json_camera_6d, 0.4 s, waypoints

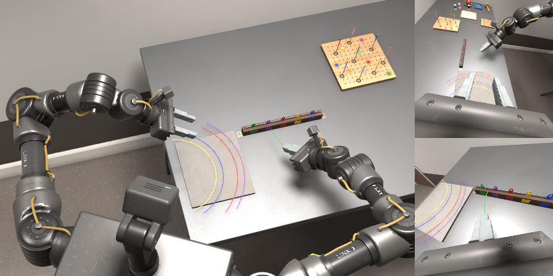R 244 31 1829, -56 -18 81, 71 -60 36, 0. L -45 -31 1642, 79 25 56, 8 86 -50, 40. Base. Camera 2483, 2 -50 -87
{"right": {"position": [0.244, 0.031, 1.829], "rotation": [-0.423, -0.778, -0.465, 0.711, -0.603, 0.363], "gripper": 0.000}, "left": {"position": [-0.045, -0.031, 1.642], "rotation": [0.614, -0.436, -0.658, 0.079, 0.863, -0.499], "gripper": 0.040}, "base": [0.000, 0.000, 0.000]}

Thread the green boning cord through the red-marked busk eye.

{"right": {"position": [0.286, 0.020, 1.873], "rotation": [-0.397, -0.806, -0.439, 0.759, -0.557, 0.337], "gripper": 0.000}, "left": {"position": [-0.045, -0.031, 1.642], "rotation": [0.614, -0.436, -0.658, 0.079, 0.863, -0.499], "gripper": 0.040}, "base": [0.000, 0.000, 0.000]}
